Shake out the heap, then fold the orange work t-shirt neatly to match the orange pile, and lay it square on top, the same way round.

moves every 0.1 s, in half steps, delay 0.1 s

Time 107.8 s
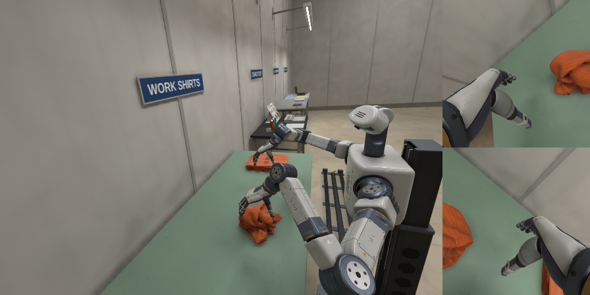C519 R549630526500600500409500540096t515488623i521606624m504606625r487607622l472604602e623610575 L520633420500600500591500459096t515512623i521394624m504394625r487393622l472396602e563630344

hold
R507500513500502500500
R517500533500504500500
R530500560500508500500
R542500584500512500500
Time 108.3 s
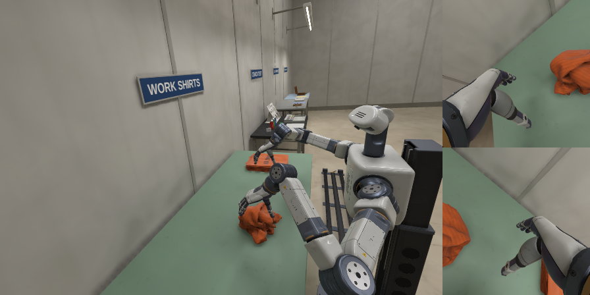C519 R551630531500600500410500543096t515488623i521606624m504606625r487607622l472604602e628610579 L520634420500600500591500459096t515512623i521394624m504394625r487393622l472396602e563630344

R549500600500516500500
R552500604500516500500
R552500604500516500500
R552500602500514498500
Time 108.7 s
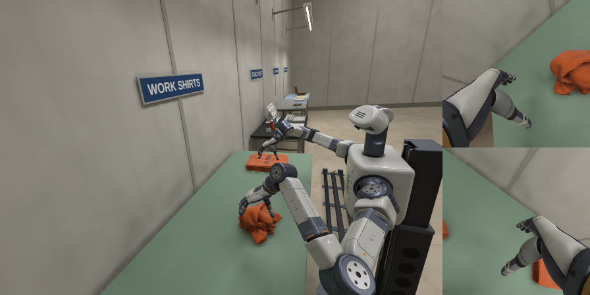C519 R563630555500600500416500554096t515488623i521606624m504606625r487607622l472604602e645613586 L520633421500600500591500459096t515512623i521394624m504394625r487393622l472396602e563630344

R552500602500514498500
R552498604500516500500
R552500602500516500500
R552500602502516500500
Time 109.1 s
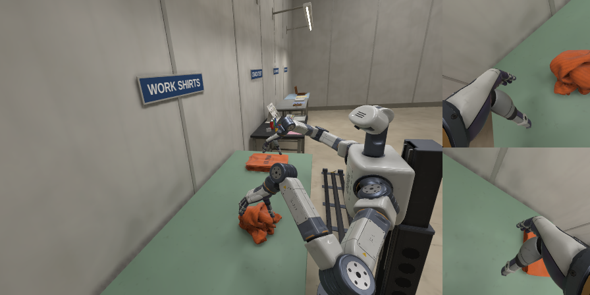C519 R574630576500600499422500562096t515488623i521606624m504606625r487607622l472604602e662615590 L520633421500600500591500459096t515512623i521394624m504394625r487393622l472396602e563630344

R552500602502516500500
R552498602500516500500
R552500604500516500500
R550500604500514500500
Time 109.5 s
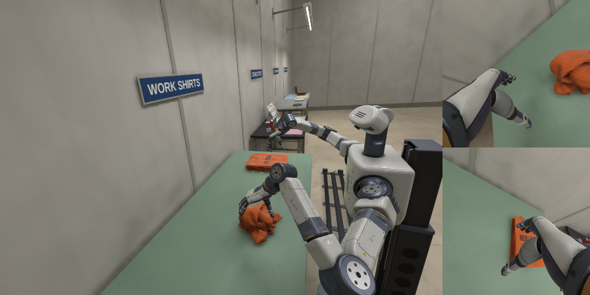C519 R583630594500600500428500570096t515488623i521606624m504606625r487607622l472604602e675616590 L520633420500600500591500459096t515512623i521394624m504394625r487393622l472396602e563630344

R550500602502514500500
R552500602502516500500
R552500602500516500500
R552500604500516500500
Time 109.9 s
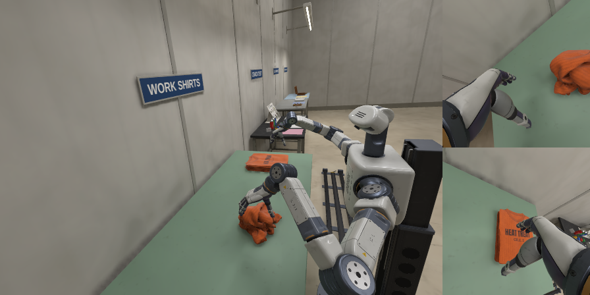C519 R594630618500600499437500578096t515488623i521606624m504606625r487607622l472604602e684617589 L520633420500600500591500459096t515512623i521394624m504394625r487393622l472396602e563630344

R552500602500516500500
R552500602502516500500
R552500602502514500500
R552500602502514500500
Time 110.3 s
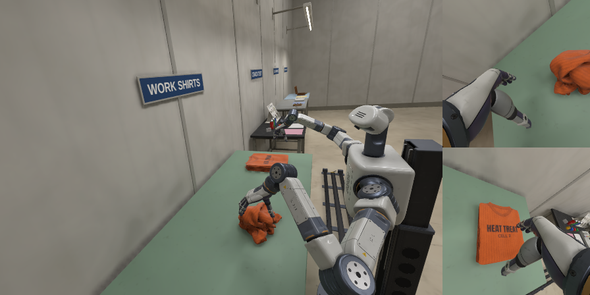C519 R605630638500600500445500584096t515488623i521606624m504606625r487607622l472604602e687617589 L520633420500600500591500459096t515512623i521394624m504394625r487393622l472396602e563630344

R550500602502516500500
R550500602502516500500
R545500590502514500500e484492501
R535500569500510500500e484490501
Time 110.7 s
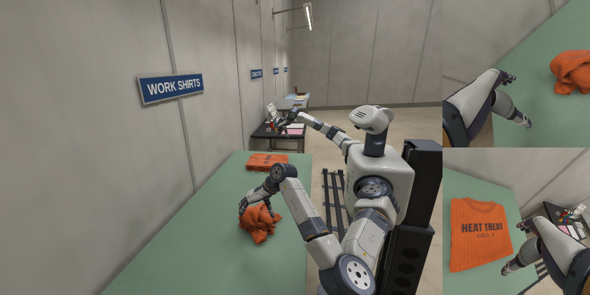C519 R614630656500600499454501589096t515488623i521606624m504606625r487607622l472604602e685617589 L520633421500600500591500459096t515512623i521394624m504394625r487393622l472396602e563630344

R520498540502506500500
R510498517
R502500504
hold
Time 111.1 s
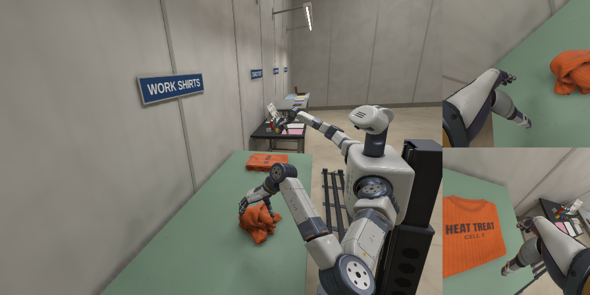C519 R617630661500600500456500590096t515488623i521606624m504606625r487607622l472604602e683616589 L520633420500600500591500459096t515512623i521394624m504394625r487393622l472396602e563630344

hold
R490504481500498500500
R482508457500494500500
R471512428500488500500
R464516411500484500500
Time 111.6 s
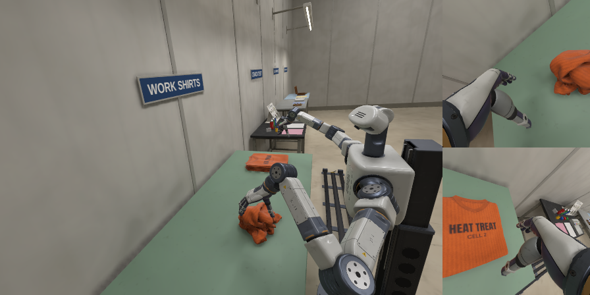C519 R614631656500600500454500589096t515488623i521606624m504606625r487607622l472604602e687617589 L520633421500600500591500459096t515512623i521394624m504394625r487393622l472396602e563630344

R459518401498482500500
R459520399498482500500
R458520397498482500500
R458520397498482500500
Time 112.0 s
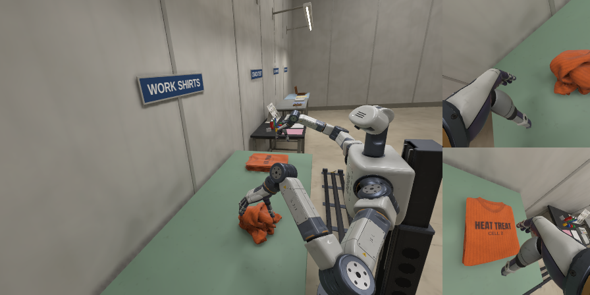C519 R606635636500600501443500582096t515488623i521606624m504606625r487607622l472604602e692618587 L520633421500600500591500459096t515512623i521394624m504394625r487393622l472396602e563630344

R458520397498482500500
R459520399498482500500
R459520399500482500500
R459520399500482500500
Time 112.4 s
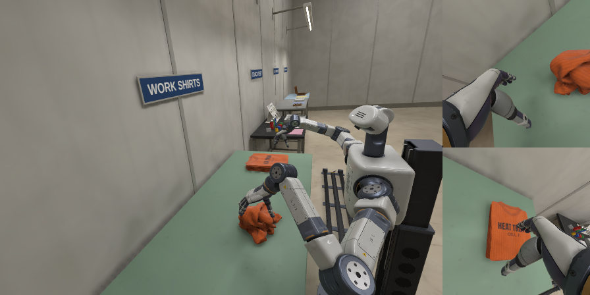C519 R598639615500600500433500575096t515488623i521606624m504606625r487607622l472604602e692618587 L520633420500600500591500459096t515512623i521394624m504394625r487393622l472396602e563630344

R459518399498482500500
R459518399498482500500
R457520402498482500500e465498507
R457520400500482500500e459496508 Le503494494
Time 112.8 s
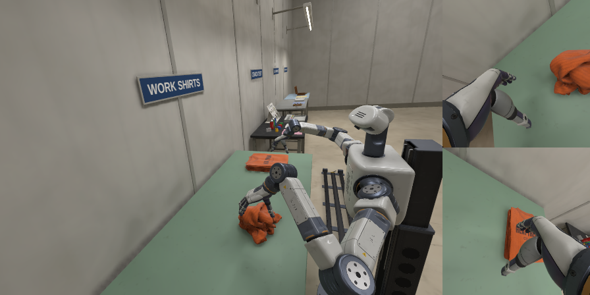C519 R589643595500600501424500566096t515488623i521606624m504606625r487607622l472604602e686619589 L520633421500600500591500459096t515512623i521394624m504394625r487393622l472396602e563630344

R459520399500482500500
R461518401500482500500
R459518401498482500500
R459520401498482500500
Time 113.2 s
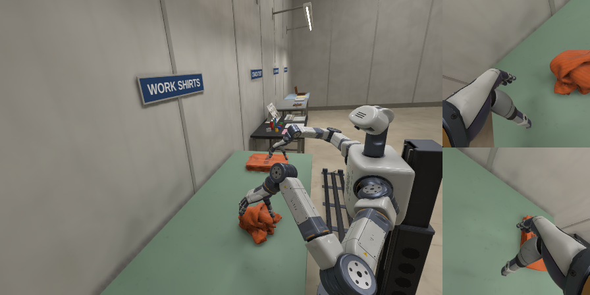C519 R580647572500600501416500554096t515488623i521606624m504606625r487607622l472604602e675619590 L520633421500600500591500459096t515512623i521394624m504394625r487393622l472396602e563629343

R459520399498482500500
R459520399500482500500
R459520399500482500500
R459520399500482500500
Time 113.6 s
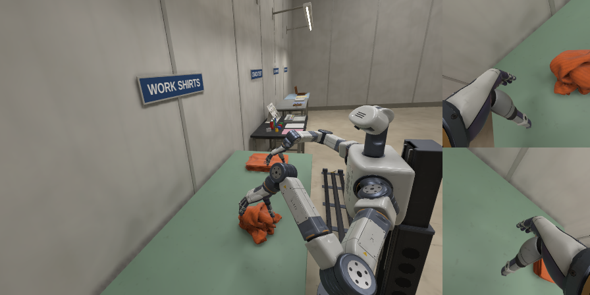C519 R571651551500600500410500543096t515488623i521606624m504606625r487607622l472604602e659621590 L520633420500600500591500459096t515512623i521394624m504394625r487393622l472396602e563629343

R459518399500482500500
R459518399500482500500
R459520399500484500500
R461520403498484500500e415502468
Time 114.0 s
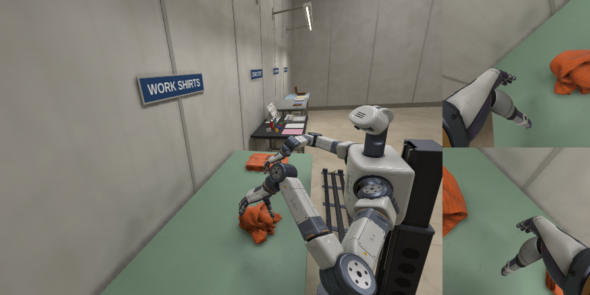C519 R564654533500600501406500533096t515488623i521606624m504606625r487607622l472604602e640623585 L520633421500600500591500459096t515512623i521394624m504394625r487393622l472396602e563629343

R469516421498486500500e431500470 Le498506504
R477510442500490500500
R487506469500494500500
R495502488
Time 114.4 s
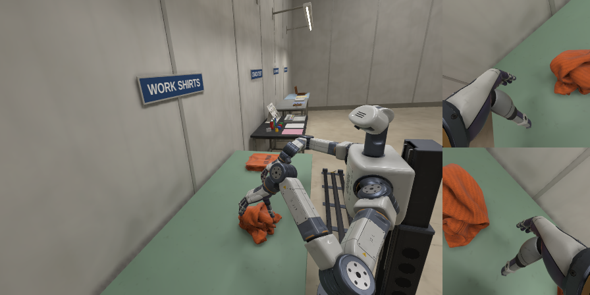C519 R558657518500600501403500525096t515488623i521606624m504606625r487607622l472604602e629623580 L520634420500600500591500459096t515512623i521394624m504394625r487393622l472396602e563630344

hold
hold
hold
R499506492500496500500t500511501i500489501m500488500r500488500l500491504
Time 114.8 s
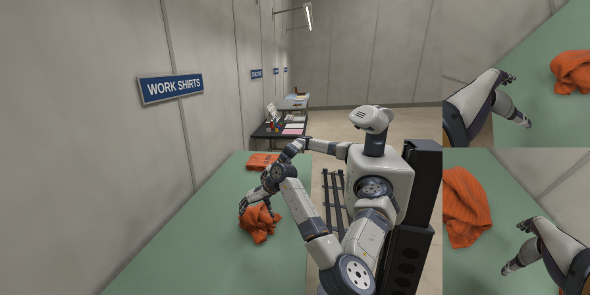C519 R558657518500600500403500524096t515488623i521606624m504606625r487607622l472604602e629624580 L520633421500600500591500459096t515512623i521394624m504394625r487393622l472396602e563630344

R498512482500490500500
R495522468500484500500t500512501i500487500m500488500r500489500l500493503
R494528458500480500500t500512500i500489500m500488500r500489500l501493503
R494530454500476500500t500512500i500489500m500488500r500488500l501489503
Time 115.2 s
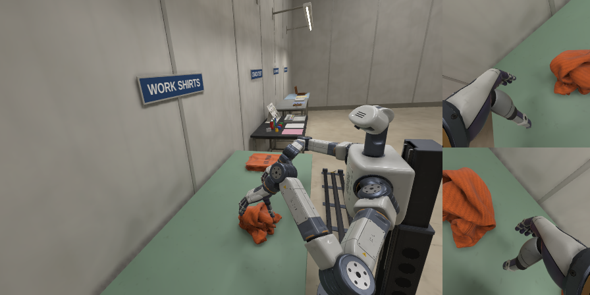C519 R557661513500600500401500516077t515500624i521592625m504593625r488594622l472595606e626626578 L520633421500600500591500459096t515512623i521394624m504394625r487393622l472396602e563630344

R494530454500476500500t500505500i500498500m500499500r500493500l500493502
R494530454500476500500t501515499i500492499m500497499r500496500l500494501
R494530454500476500500t500503500i500498500m500498500l500498500
R494530454498476500500t500513499i500492500m500493500
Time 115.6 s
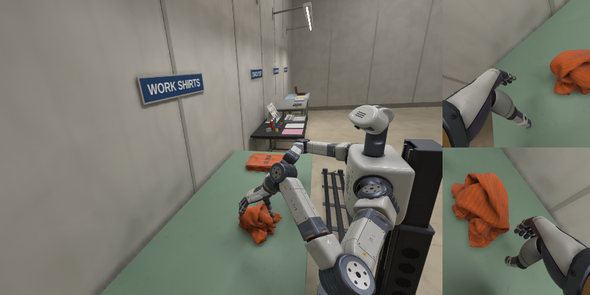C519 R556667504500600501400500500055t516514624i521582625m504586625r488584622l472586609e622629575 L520633421500600500591500459096t515512623i521394624m504394625r487393622l472396602e563630344

R494530454498478500500t499495500i500501500m500498500
R494532458500480500500
R495532464500482502500t500493500i500503500m500501500
R496532478
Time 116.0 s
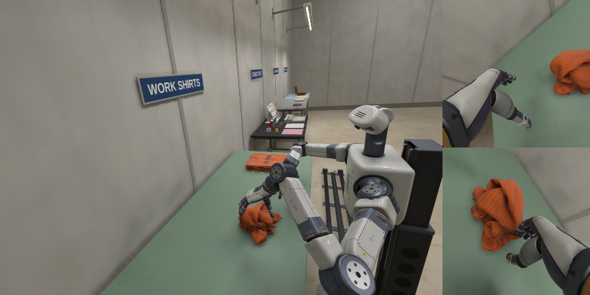C519 R554674494500600500402500483055t515512624i521582625m504582625r488583622l473585609e618633572 L520633420500600500591500459096t515512623i521394624m504394625r487393622l472396602e563630344

R499532492
R500532498500500500500
R498532498
R498534498
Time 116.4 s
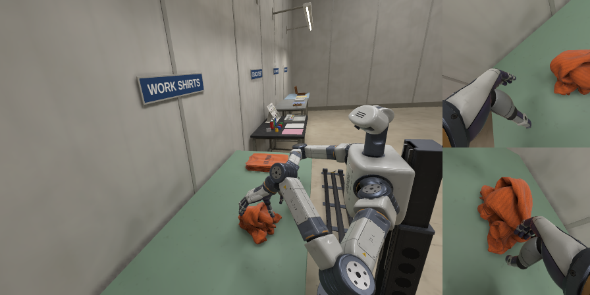C519 R554680493500600500402500481056t515511624i521582625m504583625r488583622l473585609e618636571 L520633421500600500591500459096t515512623i521394624m504394625r487393622l472396602e563630344

R498534498
R498534498
R498530498
R500526498
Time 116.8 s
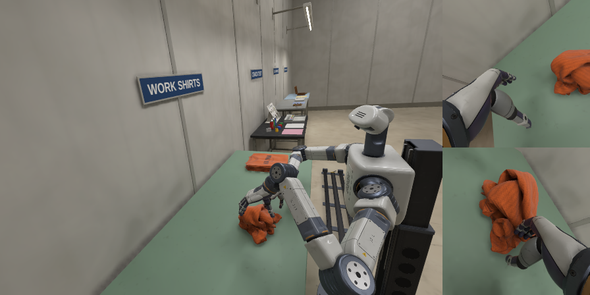C519 R554687493500600500402500481056t515511624i521582625m504583625r488583622l473585609e619640570 L520633421500600500591500459096t515512623i521394624m504394625r487393622l472396602e563630344

R500520498
hold
hold
R500500500
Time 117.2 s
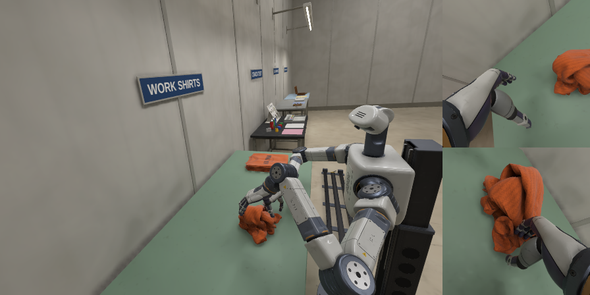C519 R554690492500600500402500481056t515511624i521582625m504582625r488583622l473585609e619641570 L520633420500600500591500459096t515512623i521394624m504394625r487393622l472396602e563630344

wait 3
R500508500t500506500i500495500m500495500r500495500l500494500
R500516500
R500522500i500495500m500495500r500495500l500494500
R500520500t500504500i500495500m500495500r500495500l500494500
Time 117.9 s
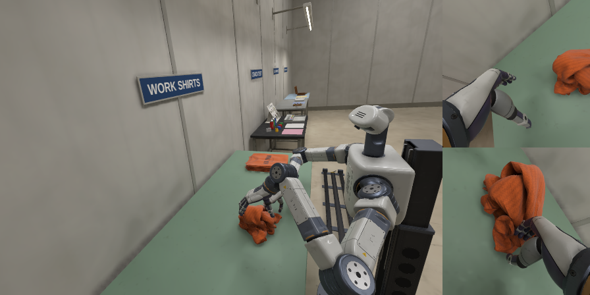C519 R554693492500600500402500481045t515517624i521577625m504577625r488578622l473578609e619643570 L520633420500600500591500459096t515512623i521394624m504394625r487393622l472396602e563630344

R500512500t500504500i500495500m500495500r500495500l500494500
Ri500495500m500495500r500495500l500495500
Rt500503500i500495500m500495500r500495500l500495500
Rt500503500i500495500m500495500r500495500l500495500
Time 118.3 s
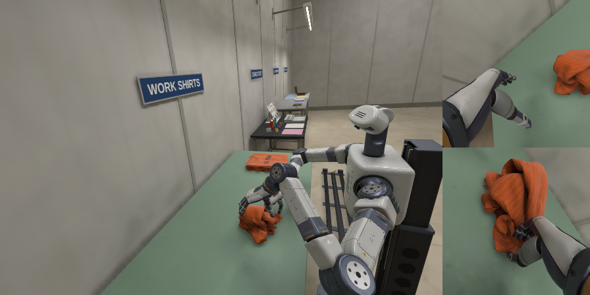C519 R554693492500600500402500481036t515520624i521572625m504572625r488572622l473572609e620643570 L520633420500600500591500459096t515512623i521394624m504394625r487393622l472396602e563630344

Rt500504500i500495500m500495500r500495500l500495500
Rt500504500i500495500m500495500r500494500l500495500
Rt500504500i500495500m500495500r500494500l500495500
R500502500t500504500i500495500m500495500r500494500l500495500
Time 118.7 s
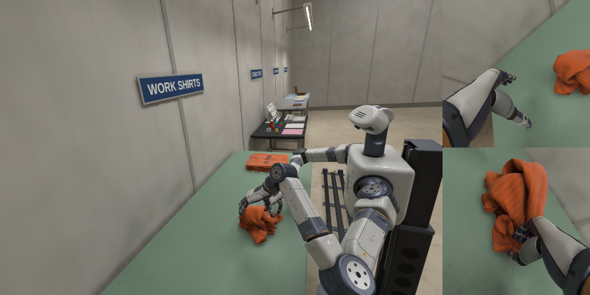C519 R554694492500600500402500481025t515525624i521565625m504565625r488564622l472565609e620643570 L520633420500600500591500459096t515512623i521394624m504394625r487393622l472396602e563630344

Rt500504500i500495500m500495500r500494500l500495500
Rt500504500i500495500m500495500r500494500l500495500
Rt500504500i500495500m500495500r500494500l500495500
Rt500505500i500494500m500495500r500494500l500495500
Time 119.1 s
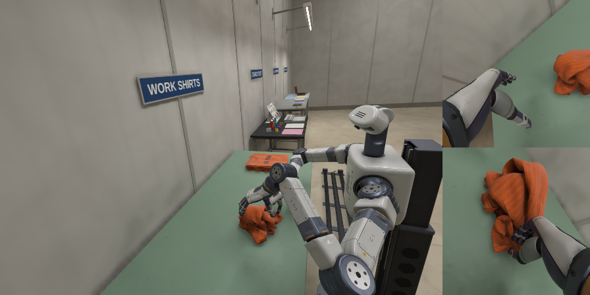C519 R554694492500600500402500481016t516529624i521560626m504559625r488558622l472559609e620644570 L520633420500600500591500459096t515512623i521394624m504394625r487393622l472396602e563630344

Rt499505500i500494500m500495500r500494500l500495500
Rt499505500i500494500m500495500r500494499l500495500
Rt500505500i500493500m500495500r500494499l500495500
Rt500505500i500493499m500495500r500494500l500495500
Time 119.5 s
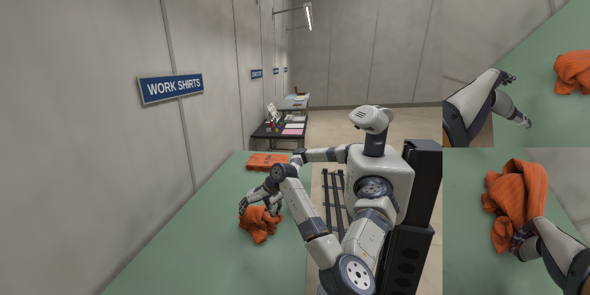C519 R554694492500600500402500481005t515534625i521554626m504553626r488551621l472553609e620644570 L520633420500600500591500459096t515512623i521394624m504394625r487393622l472396602e563630344

Rt500506500i500492498m500495500
Rt500507500i500494498m500494500
Rt500508499
Rt501511497i499494498m500497498
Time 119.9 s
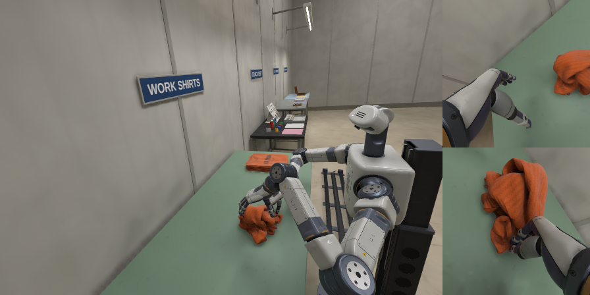C519 R554694492500600500402500481000t515536626i521550625m504548626r488547622l472549609e620644570 L520633420500600500591500459096t515512623i521394624m504394625r487393622l472396602e563630344

Rt502525491i498488495m501493496
Rt504536483i497482491m501491494
Rt505538482i498479490m501490495
hold
R500498500t506530484
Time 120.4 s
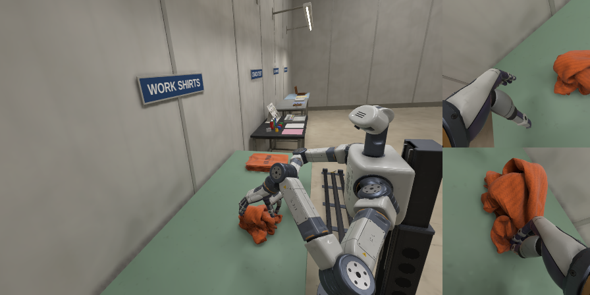C519 R554694492500600500402500481000t513547623i521547624m504546625r488547622l472549609e620644570 L520633420500600500591500459096t515512623i521394624m504394625r487393622l472396602e563630344

R498488500
R496474500
R494458499500502500500t506526486
R494448499500504500500
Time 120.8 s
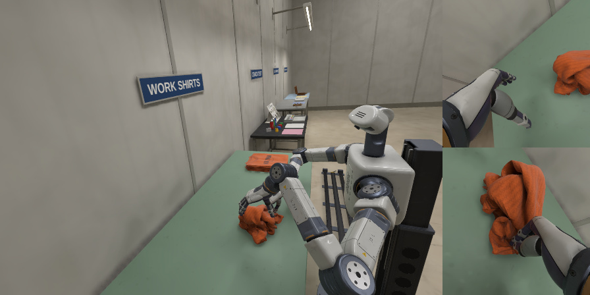C519 R553690493500600500402500481000t513547622i521547624m504546625r488547622l472549609e619641570 L520633421500600500591500459096t515512623i521394624m504394625r487393622l472396602e563630344

R492442499500504500500
R492442499500504500500i497483491
R492442499500504500500
R492444499500504500500t502494502i500504501m500504500r500504500l500503500
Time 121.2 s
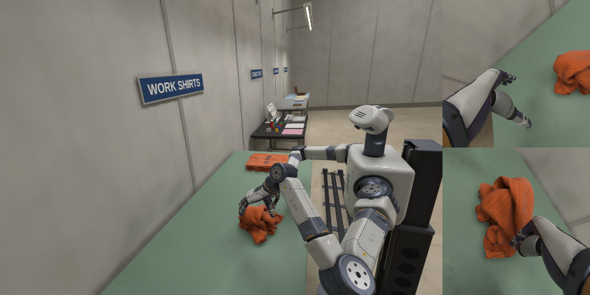C519 R552679492500600500401500484000t513547623i522546624m504546625r488547622l472549609e616635569 L520633420500600500591500459096t515512623i521394624m504394625r487393622l472396602e563630344

R492444499500504500500t501494502m499504501
R492442499500506500500t501500499i499500500m499503500
R492442499t501503498i500496499m499501500
R494446499500504498500t500497500i500499500m500502501
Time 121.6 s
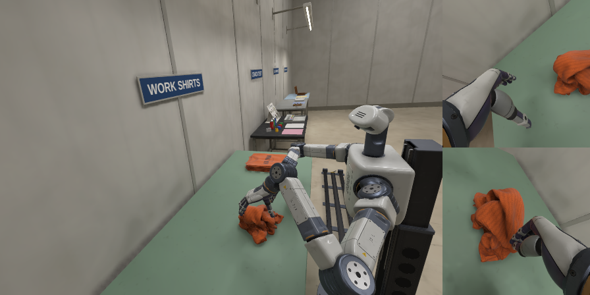C519 R550667492500600500401500488000t513547622i522551626m503549625r488550622l472552609e613628568 L520633421500600500591500459096t515512623i521394624m504394625r487393622l472396602e563630344

R494456501t500497500i500499499m500502501
R496468500500502500500i500499500
R498484500m499502501
hold
